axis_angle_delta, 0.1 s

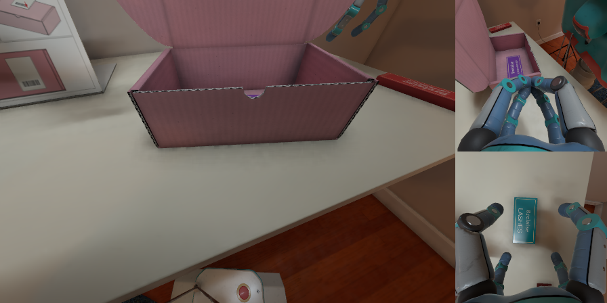R 607 -223 90, 39 23 -89, -19 -93 -32, 96, tips 0 -55 123, 55 0 123, 0 55 123, -55 0 123. L 357 174 179, -16 -90 -41, -74 -16 65, 3, tips 0 8 122, 6 0 123, 0 -8 123, -8 0 121. Base. Head 2 46. Camera 177 -17 137, 68 4 -73, 4 -100 -2

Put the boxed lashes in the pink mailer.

right position: 2.9 3.3 -0.9; rotation: 0.07 -0.13 -0.99 2.4; gripper: 9.6; thumb: 0.0 0.0 0.0; index: 0.0 0.0 -0.1; middle: 0.0 0.0 0.0; ring: 0.0 0.0 0.0
left position: 0.0 0.1 0.0; rotation: -0.16 -0.80 0.58 0.1; gripper: 0.0; thumb: 0.0 -0.2 -0.1; index: -0.6 0.0 -0.3; middle: 0.0 0.4 -0.2; ring: 0.2 0.0 -0.1
base: 0.0 0.0 0.0
